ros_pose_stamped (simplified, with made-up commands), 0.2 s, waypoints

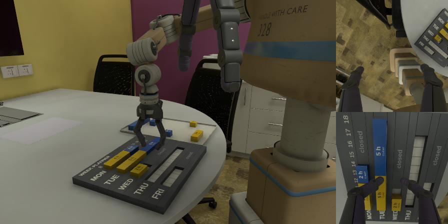R 366 -247 66, 0 0 -100, -79 62 0, 37, tips 0 -27 146, 0 26 147. L 358 198 369, 0 0 -100, 0 -100 0, 126, tips 0 75 146, 0 -74 147. Base. Camera 454 455 399, -20 -93 -30, -98 21 -1
right_pose: {position: {x: 0.3661, y: -0.2466, z: 0.0661}, orientation: {x: -0.437, y: 0.899, z: -0.001, w: 0.002}}
right_gripper: {position: 0.0366}
right_thumb: {thumb_x: 0.0000, thumb_y: -0.0269, thumb_z: 0.1459}
right_index: {index_x: 0.0000, index_y: 0.0264, index_z: 0.1466}
left_pose: {position: {x: 0.3584, y: 0.1978, z: 0.3692}, orientation: {x: 1.000, y: 0.000, z: -0.002, w: 0.001}}
left_gripper: {position: 0.1261}
left_thumb: {thumb_x: 0.0000, thumb_y: 0.0746, thumb_z: 0.1460}
left_index: {index_x: 0.0000, index_y: -0.0740, index_z: 0.1466}
base: {forward: 0.0000, left: 0.0000, turn_left: 0.000}

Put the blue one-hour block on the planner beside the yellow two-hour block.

right_pose: {position: {x: 0.3457, y: -0.2933, z: 0.0661}, orientation: {x: -0.438, y: 0.899, z: 0.000, w: -0.002}}
right_gripper: {position: 0.0369}
right_thumb: {thumb_x: 0.0000, thumb_y: -0.0264, thumb_z: 0.1459}
right_index: {index_x: 0.0000, index_y: 0.0265, index_z: 0.1465}
left_pose: {position: {x: 0.3586, y: 0.1984, z: 0.3690}, orientation: {x: 1.000, y: 0.000, z: -0.001, w: 0.000}}
